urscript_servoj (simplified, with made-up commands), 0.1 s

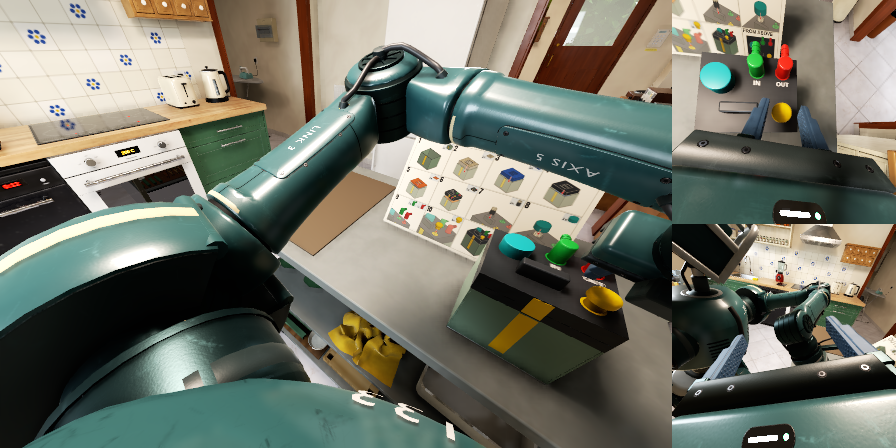R joints 58 29 -6 107 135 -88 137, 332 -126 423, -36 93 -7, 86 36 36, 110. L joints 111 8 -90 105 -108 91 96, 455 -47 230, 62 -1 -78, -1 -100 0, 41. Torso joints 356. Base. Head 48 39. Camera 87 63 455, 52 58 -63, 74 -67 0
right: servoj([1.0204, 0.5043, -0.0966, 1.8655, 2.3561, -1.5432, 2.3826])
right: rq_move(0)
left: servoj([1.9343, 0.1468, -1.5782, 1.8372, -1.8808, 1.5927, 1.6837])
left: rq_move(160)
set_torso([0.356])
set_base([0.000, 0.000, 0.0000])
set_head([0.8360, 0.6810])

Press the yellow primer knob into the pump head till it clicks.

left: servoj([2.0036, 0.1750, -1.4981, 1.8366, -1.7854, 1.6561, 1.6384])
